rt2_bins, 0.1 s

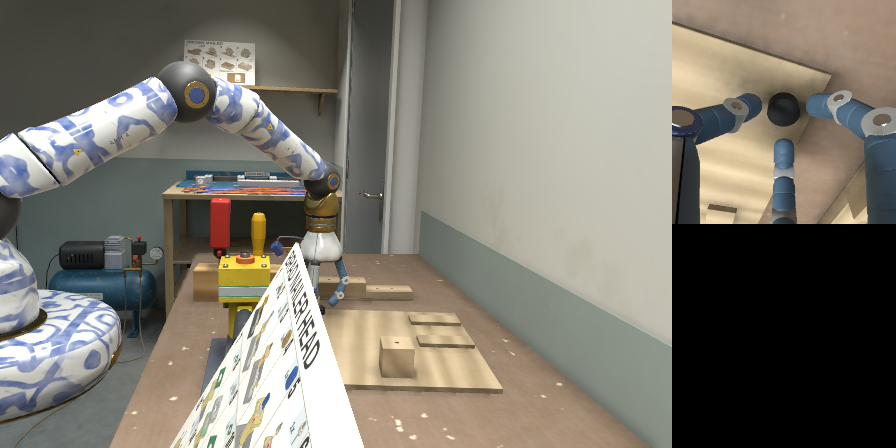R 567 293 37, 1 1 -100, 33 94 1, 40, tips 0 -28 146, 24 14 147, -24 14 147. Base. Camera 444 -790 400, 14 97 -18, 99 -13 3

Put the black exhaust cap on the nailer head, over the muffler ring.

0 128 128 125 128 128 128 183 128 128 128 128 128 128 128 128 128 128 128 128
